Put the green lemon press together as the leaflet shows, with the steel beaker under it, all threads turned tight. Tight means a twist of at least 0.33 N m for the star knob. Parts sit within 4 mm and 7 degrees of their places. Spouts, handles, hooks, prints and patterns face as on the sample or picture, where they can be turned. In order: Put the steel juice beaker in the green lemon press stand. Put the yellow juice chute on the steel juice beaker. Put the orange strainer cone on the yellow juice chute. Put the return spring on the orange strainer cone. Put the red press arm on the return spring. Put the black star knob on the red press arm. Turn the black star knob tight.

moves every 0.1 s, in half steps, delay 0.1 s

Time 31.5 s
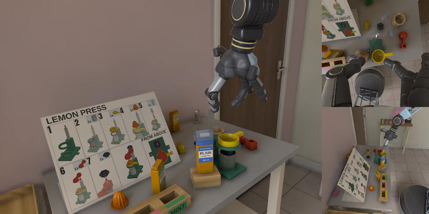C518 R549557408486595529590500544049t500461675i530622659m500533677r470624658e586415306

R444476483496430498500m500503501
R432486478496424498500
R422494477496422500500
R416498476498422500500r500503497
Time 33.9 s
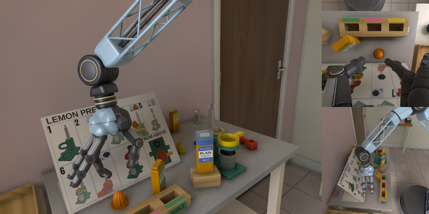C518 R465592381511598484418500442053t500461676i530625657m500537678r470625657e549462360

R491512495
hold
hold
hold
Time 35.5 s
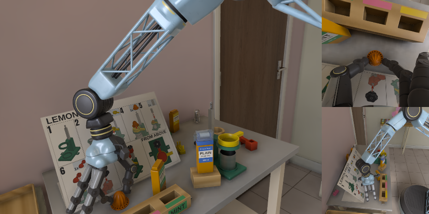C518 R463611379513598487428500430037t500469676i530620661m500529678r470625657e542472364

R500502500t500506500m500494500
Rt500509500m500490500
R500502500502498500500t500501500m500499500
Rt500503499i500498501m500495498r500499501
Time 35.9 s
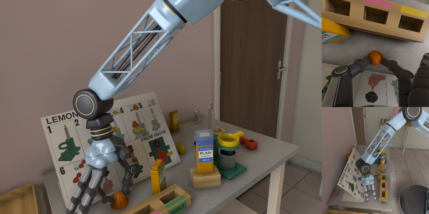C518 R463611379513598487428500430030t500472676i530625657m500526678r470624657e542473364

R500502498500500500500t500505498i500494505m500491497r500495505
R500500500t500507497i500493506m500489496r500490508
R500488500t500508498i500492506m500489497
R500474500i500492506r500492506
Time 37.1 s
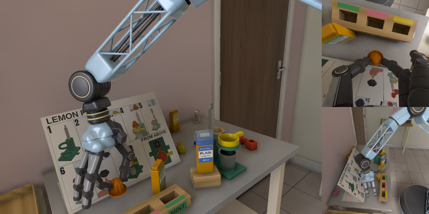C518 R463600379513598487428500430029t500473676i530600674m500525678r470600674e545466361

R502496500500502500500
R510480497500518500500i500498501
R523458495500538500500
R537432490500560500500e547436475
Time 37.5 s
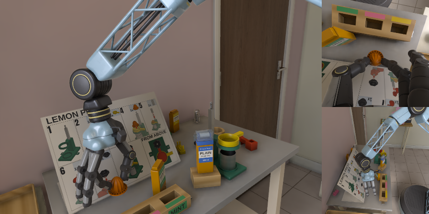C518 R464597378512598486423500436029t500473676i530597676m500525678r470595676e546464360

R546418487500574500500e559422463
R548410487500582500500
R550410488498584500500
R552414490498584500500
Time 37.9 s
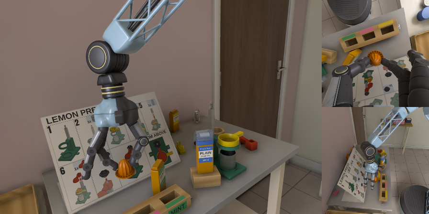C518 R472581376503599483401500484029t500473676i530596676m500525678r470595676e557449352

R557422493498584500500
R561430497498584500500
R564436499498584500500
R570446506498584500500
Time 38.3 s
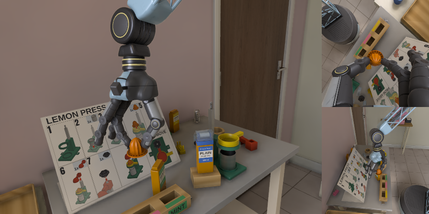C518 R484565375492598484409500542029t500473676i530596676m500525678r470595676e568433337

R573454509498584500500
R577464513498582498500
R583470518500582498500
R586480524500584500500
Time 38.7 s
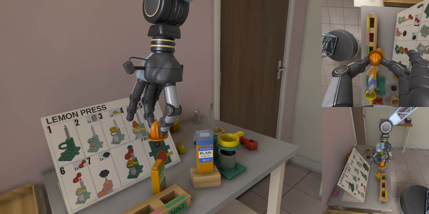C518 R499557377485598491449500586029t500473676i530596676m500525678r470595676e577422321

R592486527500584500500
R593494531498584500500
R595498533500582498500
R595502533500582498500
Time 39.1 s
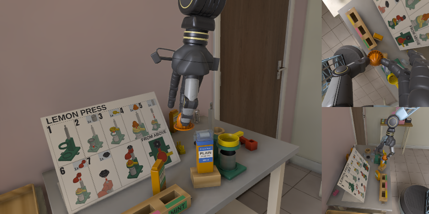C518 R517554383482598500507501600029t500473676i530596676m500525678r470595676e583416309

R595504535500584498500
R588510540500584498500
R579518548500584498500
R568532552500584498500
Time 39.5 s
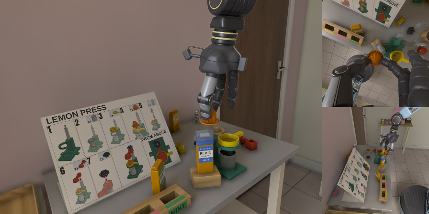C518 R536556391486598510562501579029t500473676i530596676m500525678r470595676e585414304

R560542557500584498500
R551550562500582498500
R545556566500582498500
R535558561502574498500
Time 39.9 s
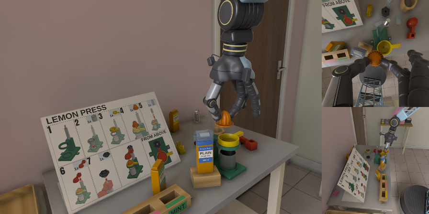C518 R548564403494599515595501531029t500473676i530596676m500525678r470595676e582417310

R526558549502560498500
R517550530502536498500
R508542515
R502526504
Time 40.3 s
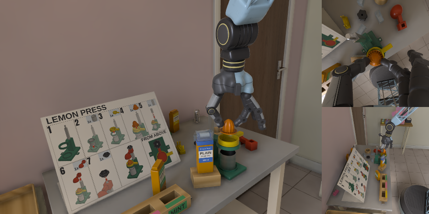C518 R553575411501599516600500495029t500473676i530596676m500525678r470595676e573423322

hold
hold
hold
R500508498
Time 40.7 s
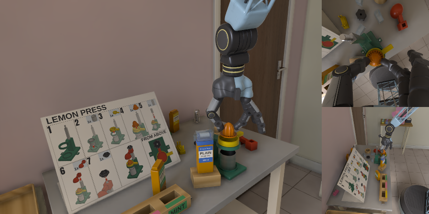C518 R553577412501599517600500495029t500473676i530596676m500525678r470595676e572424324

R498516498
R498518498
R498516500e501506512
R500516498e503506512
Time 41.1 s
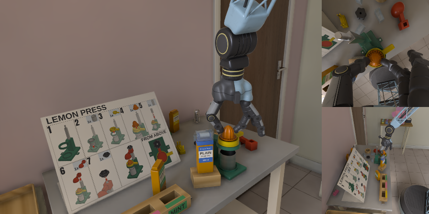C518 R553580411501599517600500495029t500473676i530596676m500525678r470595676e571425325

R500516500
R500510500
hold
hold
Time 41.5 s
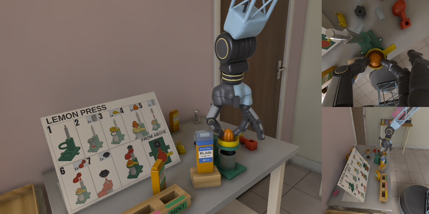C518 R553583411501599517600500495029t500473676i530596676m500525678r470595676e571426327

hold
Rt500505499m500492498
R502502500t500502499m500497499
Rt500499500m500501500
hold
Rt500499500m500501500
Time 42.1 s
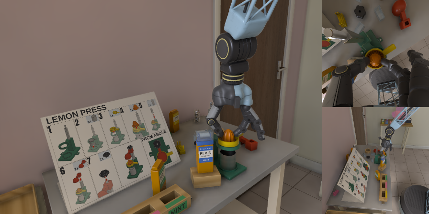C518 R553583411501599517600500495031t500472676i530596676m500526678r470595676e571426328

Rt500499500m500501500
Rt500497500m500503500
Rt500493500i500510495m500506500r500510495
Rt500494500i500517490r500517491
R500496500i500517490r500517490
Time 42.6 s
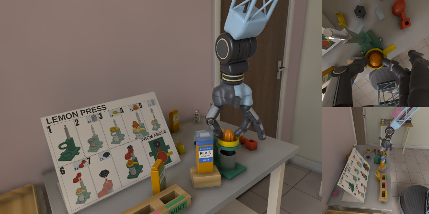C518 R553583411501599517600500495040t500468676i530600674m500531678r470599674e571426327

R501474494i500515490r500516489
R505452491t500499500i500513490m500501500r500512491
R530446505506500501500t500498500i500509492m500502500r500511491
R559460531510498499500t500498500r500507494
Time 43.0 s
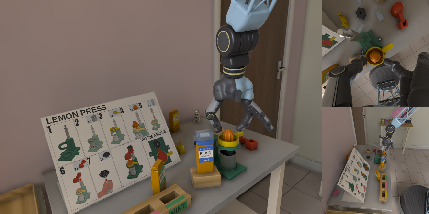C518 R554577410501598518600500495045t500465676i530619662m500533678r470619662e573424324

R582480556514496500500t500498500i500505496m500502500r500505496
R585494566516494500500i500505496
R573504581518494500500
R551510595520494498500i500504496
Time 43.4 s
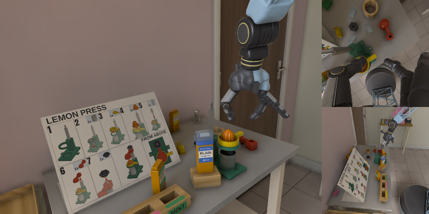C518 R570573421500596527600500498049t500463676i530622660m500535678r470625657e579422323

R522516605520494498500
R494518606520494500500
R476522606520496500500
R465524607520496500500
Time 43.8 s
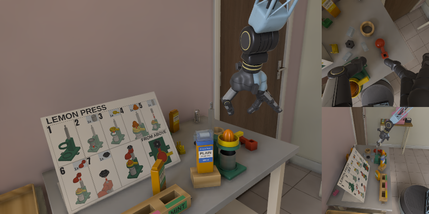C518 R573576443499592539600500503049t500463676i530624657m500535678r470625657e582428334

R459524606520496500500
R459522606520494502500
R460522604518494502500
R459522606518494502500
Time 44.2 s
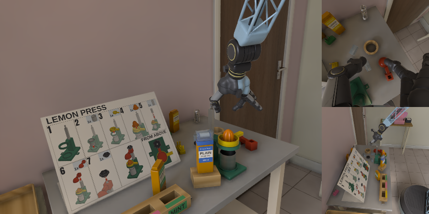C518 R566580465497586550600500506049t500463676i530624657m500535678r470625657e577438347

R459522606520496502500
R460524604520496502500
R460524604520494502500
R457522606520494502500
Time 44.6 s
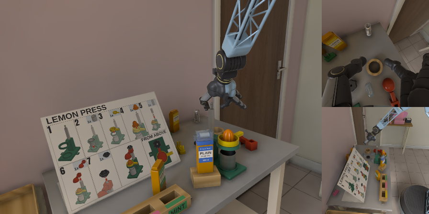C518 R559585486494580560600500509049t500463676i530625657m500535678r470625657e573450359

R459522606520496502500
R460522604520496502500
R460524600518494502500
R465522593516494504500
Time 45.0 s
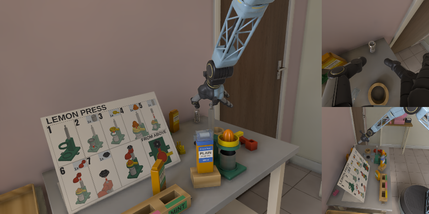C518 R551589508491572569599499513049t500463676i530625657m500535678r470625657e570465370

R474516571514496504500
R480510548510498503500
R485504522506498501500
hold
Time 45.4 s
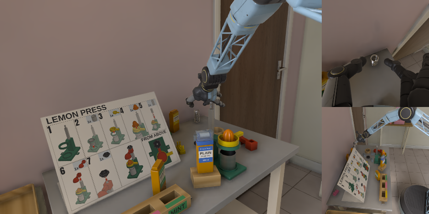C518 R546592522488567573599500515049t500463676i530625657m500535678r470625657e570478378

R498502500502500500500
hold
R498504500t500502500m500498500
R497522508t500505500m500495500
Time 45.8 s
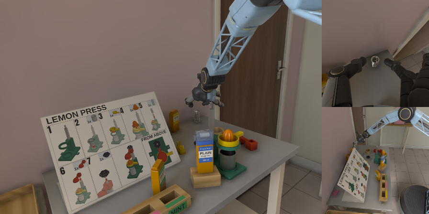C518 R546592522488566574599500516049t500463676i530625657m500535678r470625657e569479378

R496540516502500500500
R498554520t500503499i500499501m500496499r500499500
R498550520t500506499i500495505m500492498r500497503
R498542516t500501500i500501500m500499500r500500499
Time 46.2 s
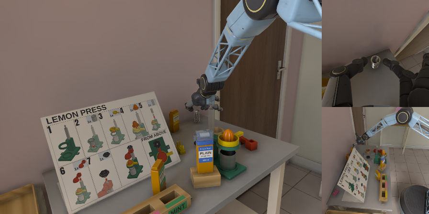C518 R545600525488566574599500516040t500467676i530624657m500530678r470624658e569485381

R497536512t500503500i500499501m500496500r500499501
R497522506t500499500i500502498m500503501r500501499
Ri500502498r500505496
Rr500505496
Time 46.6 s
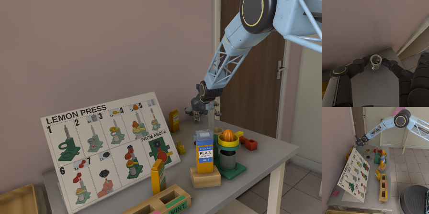C518 R545607528488566575599500516035t500469675i530622660m500528678r470621660e568492384

Rr500502498
Rt500501500m500499500
R502500500t500504500m500495500
R504500500498500500500t500508500m500492500
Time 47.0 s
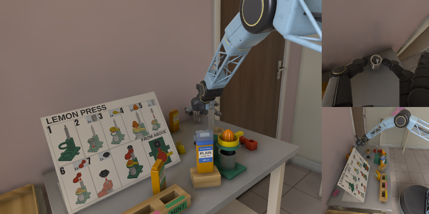C518 R545606527488566575599500516037t500469675i530622659m500529678r470622659e568492384

R504502500t500511500m500489500
Rt500501500i500502498m500497499
Rt500504499i500499500m500491497r500500499
R500498500t500507497i500495504m500484494r500496503
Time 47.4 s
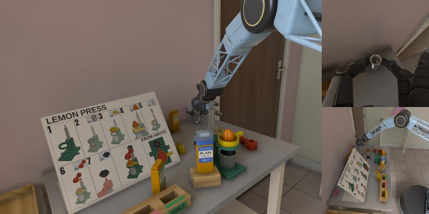C518 R545607527488566574599500516028t500473676i530622660m500525678r470622660e569492384

R500488500t500510496i500493506m500484494r500493506
R500474500t500512496i500494505m500483494r500493505
R500456500i500495503m500483494r500495504
R500448500i500495503r500496503
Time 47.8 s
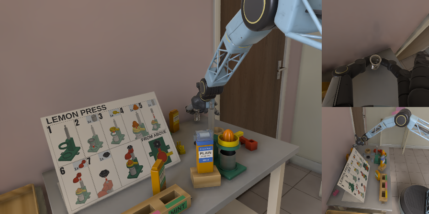C518 R545604527488566574599500516026t500474675i530613667m500523678r470612667e569491384

R500452500i500497502r500494504
R500466498r500497502
R500480500
Ri500503498r500499501
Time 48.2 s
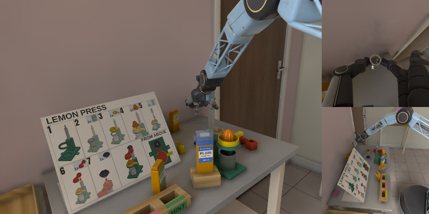C518 R545595527488566574599500516025t500474675i530605672m500523678r470607671e569485381

hold
hold
R500488480r500501499
R499476456500498500500
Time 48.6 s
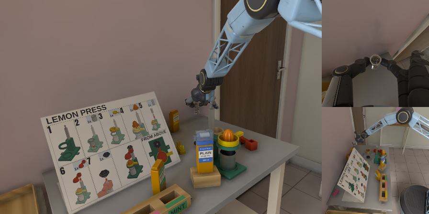C518 R545595527488566574599500516025t500474675i530605672m500523678r470606671e569485381

R500458432500494500500
R502452416500492500500r500497501
R501450407500492500500r500495503
R497448403500494500500
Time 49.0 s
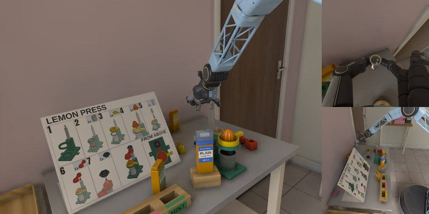C518 R545587513486566574598500519025t500474675i530605672m500523678r470606671e572471375

R497448405498494500500r500494503
R499448405498492500500r500497502
R499448405498492500500
R497448403498492500500r500498501
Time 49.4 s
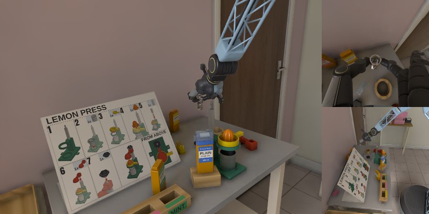C518 R545576494482565574597499524025t500474675i530605672m500523678r470601674e577453363

R497446405498492500500r500500499
R499448405498492500500e524432428
R499448405498492500500r500499500e523436424
R497448403498492502500r500496502e523438422
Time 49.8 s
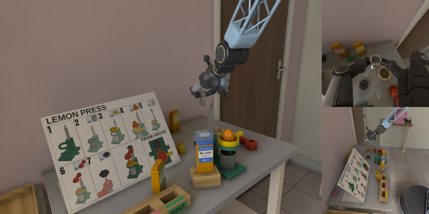C518 R545566474479566572596499529025t500474675i530605672m500523678r470600674e582439349

R499446403498494502500e527442421
R499446405500494500500
R497448405500492500500
R497448405498492500500
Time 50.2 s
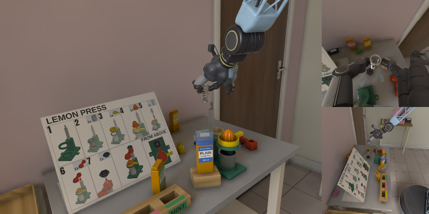C518 R544555455475565572594500533025t500474675i530605672m500523678r470596676e586426333

R499446405498492500500
R497448405498492500500
R496456411498492500500
R499468421498492500500
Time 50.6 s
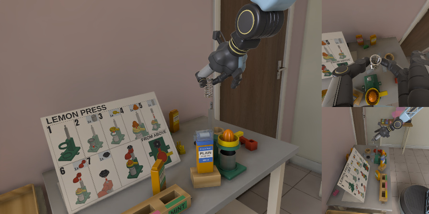C518 R543545435472566570593500538025t500474675i530605672m500523678r470596676e591417314

R500494448
R499518474
R497524494
hold
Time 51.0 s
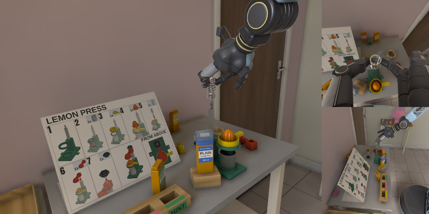C518 R543544426470566569591500540025t500474675i530605672m500523678r470596676e594414305

hold
hold
R500510502
R500522502
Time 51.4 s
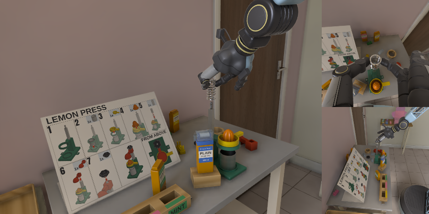C518 R543545426470566569591500540025t500474675i530605672m500523678r470596676e594414306

R500530500
R498530500
R498530498
R500530500
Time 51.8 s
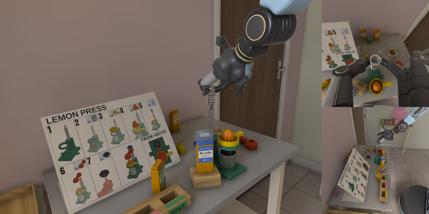C518 R543551426470566569591500541025t500474675i530605672m500523678r470596676e593416310

R502536500
R500542500
R500554500
R500566500
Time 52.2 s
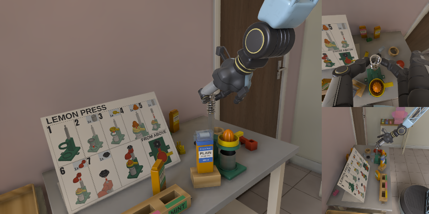C518 R543559426469566569591500541025t500474675i530605672m500523678r470596676e592418316

R500572500e479532562
R500570500
R500558498
R502542498
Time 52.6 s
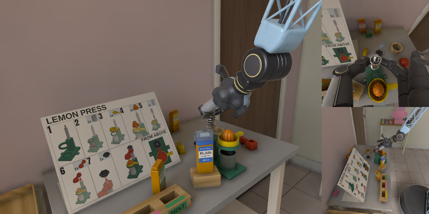C518 R543573426470566569591500541025t500474675i530605672m500523678r470596676e588424328

R502530500
R500520500
R500512500
hold
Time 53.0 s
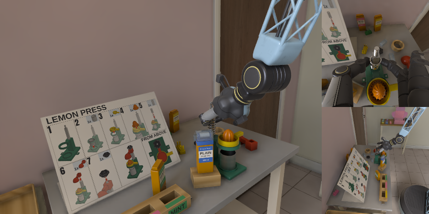C518 R543579426470566569591500541025t500474675i530605672m500523678r470596676e587428335

hold
hold
R500502500t500508498i500502499m500487496r500499500
Rt500503499i500501500m500495499
Rt500499500m500501500r500501500
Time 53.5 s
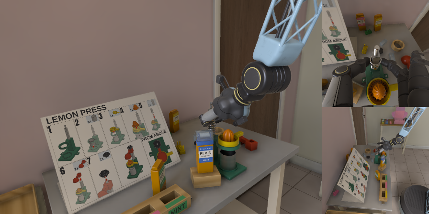C518 R543579426470566569591500540026t500474675i530606672m500523678r470595676e587428336

Rr500501500
Rt500499500
Rt500499500m500500499
Rt500497500i500502499m500503500r500502499
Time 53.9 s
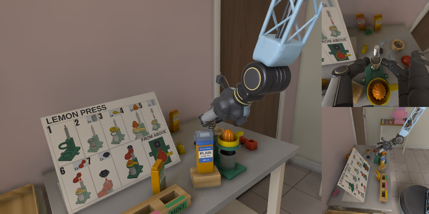C518 R543579426470566569591500540029t500473675i530605672m500525678r470596676e587428336

Rt500492500i500508495m500508500r500510494
Rt500491500i500512492m500509500r500517490
R500494496t500494500i500509494m500506500r500520487
R506478485i500512491m500502500r500518488
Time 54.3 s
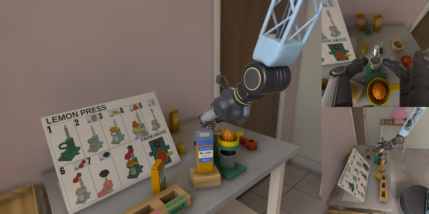C518 R543579426470566569591500540043t500466676i530612667m500532678r470608670e587428336

R515456472t500498500i500507494m500502500r500512491
R528436463t500497500m500503500r500508494
R542434469498500498500i500505496
R557454497492500497500r500502498e533470441
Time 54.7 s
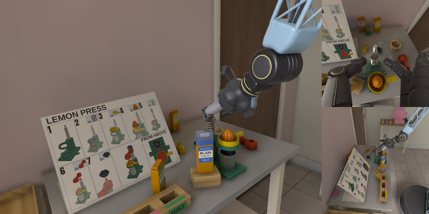C518 R547570420470566569591500540049t500463676i530618663m500535678r470624658e590423326

R568478524488500497500r500501499
R572494541489500495500i500505496r500502498
R566498540491500495500i500504496r500503497
R558498537491500495500i500503497
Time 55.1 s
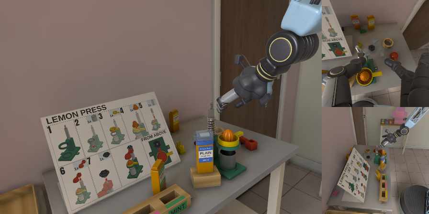C518 R560565424472571564591500540051t500462676i530623659m500536678r470622659e598419319

R558504539490500497500
R562512541488500497500e561518525
R566520540489502495500r500504496
R566536542487502492500
